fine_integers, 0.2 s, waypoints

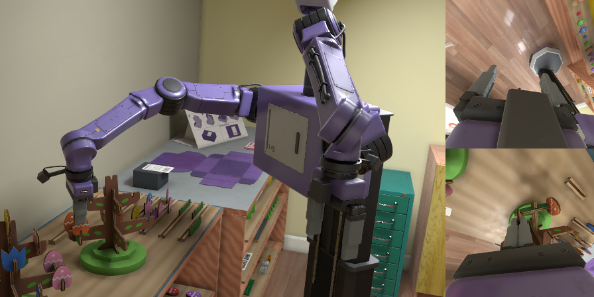R 638 -176 960, -4 -15 -99, 4 -99 15, 5. L 333 483 1149, 0 0 -100, 0 -100 0, 94. Base. Camera 922 1194 1560, -44 -86 -27, -90 44 6
63821,-17603,96044,29870,505,-617,544,33300,48340,114925,-31415,-1,-4,9400,0,0,0

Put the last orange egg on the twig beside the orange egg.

64063,-17743,95035,29905,344,-452,43,33302,48324,114931,-31414,-8,-7,9400,1,1,1
